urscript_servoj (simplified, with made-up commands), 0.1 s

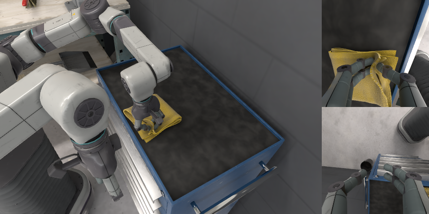R joints 133 25 -93 87 109 -102 -78, 639 -109 1132, 11 -8 -99, -76 64 -13, 38, tips 0 -28 145, 12 27 147, -12 27 147. L joints -51 146 69 81 -79 88 -86, 641 176 987, 11 14 -98, -63 -76 -17, 4, tips 0 10 142, 12 -11 144, -12 -10 144. Torso joints 166. Camera 789 -273 1605, -17 65 -74, 96 27 3
right: servoj([2.3270, 0.4395, -1.6307, 1.5246, 1.9021, -1.7765, -1.3577])
right: rq_move(178)
right: set_thumb([0.000, -0.028, 0.145])
right: set_index([0.012, 0.027, 0.147])
right: set_middle([-0.012, 0.027, 0.147])
left: servoj([-0.8983, 2.5509, 1.2119, 1.4133, -1.3745, 1.5430, -1.5045])
left: rq_move(248)
left: set_thumb([0.000, 0.010, 0.142])
left: set_index([0.012, -0.011, 0.144])
left: set_middle([-0.012, -0.010, 0.144])
set_torso([0.166])

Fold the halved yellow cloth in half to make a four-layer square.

left: servoj([-0.9029, 2.5496, 1.2263, 1.4216, -1.4074, 1.5506, -1.4928])
left: rq_move(255)
left: set_thumb([0.000, 0.000, 0.138])
left: set_index([0.012, -0.003, 0.142])
left: set_middle([-0.012, -0.003, 0.142])
